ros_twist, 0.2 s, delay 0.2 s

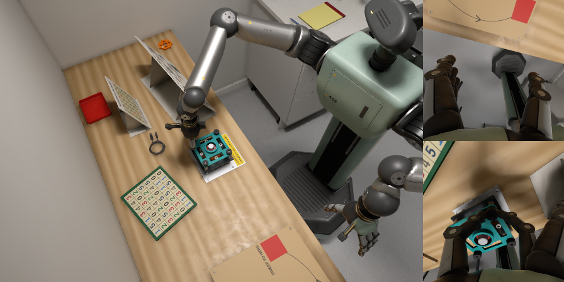R 579 -335 121, -3 -4 -100, -55 -84 5, 19, tips 0 -23 145, 23 104 128, 0 15 147, -23 104 128. L 439 281 278, 0 0 -100, 0 -100 0, 126, tips 0 76 145, 23 -74 147, 0 -74 147, -23 -74 147. Base. Camera 888 263 1222, -29 -43 -86, -80 61 -4

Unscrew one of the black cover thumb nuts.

right_twist: {linear: {x: 0.006, y: 0.002, z: 0.003}, angular: {x: 0.00, y: 0.01, z: 2.12}}
right_gripper: {position: 0.005}
right_thumb: {thumb_x: 0.000, thumb_y: 0.011, thumb_z: -0.001}
right_index: {index_x: 0.000, index_y: 0.000, index_z: 0.000}
right_middle: {middle_x: 0.000, middle_y: -0.019, middle_z: -0.007}
right_ring: {ring_x: 0.000, ring_y: 0.000, ring_z: 0.000}
left_twist: {linear: {x: 0.000, y: 0.000, z: 0.000}, angular: {x: 0.00, y: 0.00, z: 0.00}}
left_gripper: {position: 0.126}
left_thumb: {thumb_x: 0.000, thumb_y: 0.000, thumb_z: 0.000}
left_index: {index_x: 0.000, index_y: 0.000, index_z: 0.000}
left_middle: {middle_x: 0.000, middle_y: 0.000, middle_z: 0.000}
left_ring: {ring_x: 0.000, ring_y: 0.000, ring_z: 0.000}
cmd_vel: {linear: {x: 0.000, y: 0.000}, angular: {z: 0.00}}
